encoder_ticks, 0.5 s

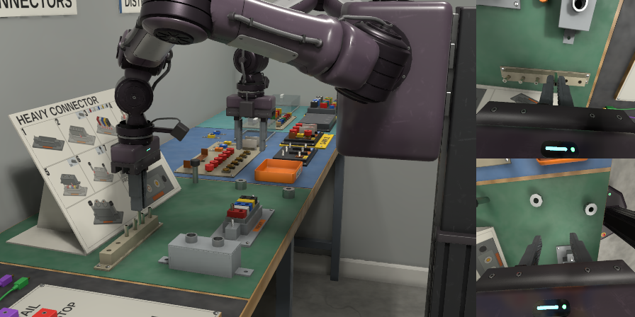R joints 128 48 -125 130 -70 15 -103, 372 -190 133, 0 0 -100, -100 0 0, 47. L joints 114 38 -120 103 -71 14 -28, 487 188 101, 1 0 -100, 0 100 0, 7. Torso joints 738. Base. Camera 11 1108 464, 28 -92 -26, -96 -29 0
3508,2597,626,3531,1248,2222,880,47,3342,2486,677,3219,1245,2208,1726,7,738,0,0,2048

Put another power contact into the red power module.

3506,2596,625,3530,1249,2220,879,47,3396,2423,737,3417,1250,2227,1987,0,739,0,0,2048
